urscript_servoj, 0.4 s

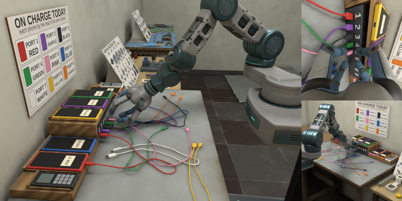R joints 72 -99 50 103 19 -20 69, 666 7 64, 77 4 -64, 48 -71 53, 40, tips 0 -30 157, 30 0 158, 0 29 158, -29 0 158. Torso joints 593. Base. Camera 433 862 530, 11 -90 -42, -99 -12 0
servoj([1.2500, -1.7238, 0.8669, 1.8011, 0.3374, -0.3415, 1.2128])
rq_move(191)
set_thumb([0.000, -0.030, 0.157])
set_index([0.030, 0.000, 0.158])
set_middle([0.000, 0.029, 0.158])
set_ring([-0.029, 0.000, 0.158])
set_torso([0.593])
set_base([0.000, 0.000, 0.0000])

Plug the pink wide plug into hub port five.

servoj([1.2513, -1.7329, 0.9177, 1.7731, 0.3544, -0.3593, 1.2118])
rq_move(208)
set_thumb([0.000, -0.025, 0.157])
set_index([0.025, 0.000, 0.158])
set_middle([0.000, 0.024, 0.158])
set_ring([-0.024, 0.000, 0.158])
set_torso([0.594])
set_base([0.000, 0.000, -0.0003])
